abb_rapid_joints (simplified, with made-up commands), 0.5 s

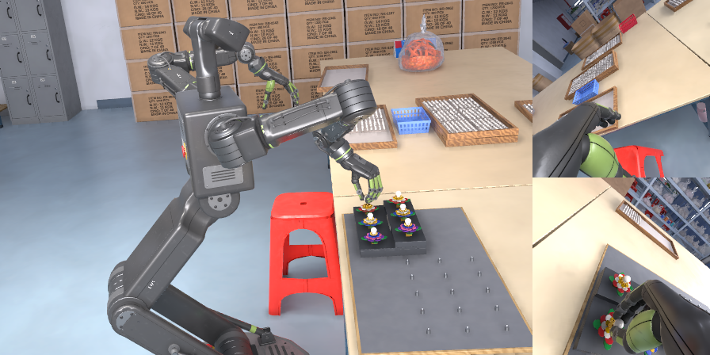R joints 109 19 -123 120 -117 82 -46, 431 -89 83, 0 0 -100, 88 -48 0, 9, tips 15 34 124, 21 58 126, 4 59 125, -12 53 122, -27 55 109. L joints 60 121 -49 124 104 -57 11, 314 457 253, 0 0 -100, -100 0 0, 96, tips 15 12 123, 21 -106 124, 4 -106 125, -13 -107 122, -28 -104 102. Torso joints 347. Base. Camera -153 -1725 815, 17 92 -35, 97 -21 -9
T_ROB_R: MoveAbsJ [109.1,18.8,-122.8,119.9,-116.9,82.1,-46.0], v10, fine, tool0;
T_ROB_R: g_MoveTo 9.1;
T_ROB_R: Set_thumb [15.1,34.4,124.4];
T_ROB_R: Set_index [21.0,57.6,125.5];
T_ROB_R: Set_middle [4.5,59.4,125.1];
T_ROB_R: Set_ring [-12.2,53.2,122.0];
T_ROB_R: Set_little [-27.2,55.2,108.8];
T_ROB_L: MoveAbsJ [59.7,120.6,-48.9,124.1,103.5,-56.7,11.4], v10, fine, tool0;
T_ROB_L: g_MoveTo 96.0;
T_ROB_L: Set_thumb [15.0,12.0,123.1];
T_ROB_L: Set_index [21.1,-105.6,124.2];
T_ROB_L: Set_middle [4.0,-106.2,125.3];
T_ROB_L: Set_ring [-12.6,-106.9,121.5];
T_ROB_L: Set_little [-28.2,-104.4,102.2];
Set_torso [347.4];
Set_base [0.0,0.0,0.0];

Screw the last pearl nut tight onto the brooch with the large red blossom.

T_ROB_R: MoveAbsJ [108.2,18.7,-123.5,119.7,-118.0,81.8,-45.5], v20, fine, tool0;
T_ROB_R: g_MoveTo 0.0;
T_ROB_R: Set_thumb [15.1,37.9,123.5];
T_ROB_R: Set_index [20.9,55.4,124.5];
T_ROB_R: Set_middle [4.7,56.7,124.4];
T_ROB_R: Set_ring [-12.2,53.1,122.0];
T_ROB_R: Set_little [-27.1,55.2,108.8];
Set_base [-0.1,-0.1,0.0];
